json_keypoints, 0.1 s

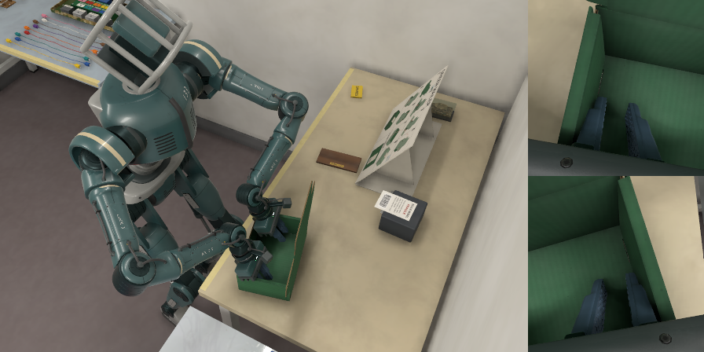R 482 -137 30, 46 4 -89, 19 -98 6, 24. L 444 30 30, 43 17 -89, 25 -97 -6, 24. Base. Camera 879 -730 1361, -35 54 -77, 86 51 -4
{"right": {"points": [426.4, -141.8, 136.4, 477.6, -115.8, 28.8, 486.1, -158.7, 31.4]}, "left": {"points": [392.4, 9.3, 136.5, 449.5, 8.8, 28.7, 438.5, 50.9, 31.5]}, "base": [0.0, 0.0, 0.000]}

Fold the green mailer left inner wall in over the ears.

{"right": {"points": [419.1, -103.5, 135.7, 473.0, -80.2, 28.5, 478.8, -125.8, 31.5]}, "left": {"points": [392.8, 56.3, 136.0, 451.5, 51.6, 29.0, 442.5, 96.0, 31.7]}}
